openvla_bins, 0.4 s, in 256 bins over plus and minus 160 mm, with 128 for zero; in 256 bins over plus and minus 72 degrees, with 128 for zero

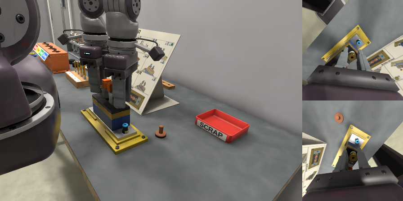R -75 -2 482, -6 91 42, -23 40 -89, 30. L -159 -43 559, -6 90 43, 23 -40 89, 30. Base. Camera 317, 6 -91 -42

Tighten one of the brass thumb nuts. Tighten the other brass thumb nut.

128 129 127 126 146 137 0 128 128 130 126 146 136 0 128 128 128
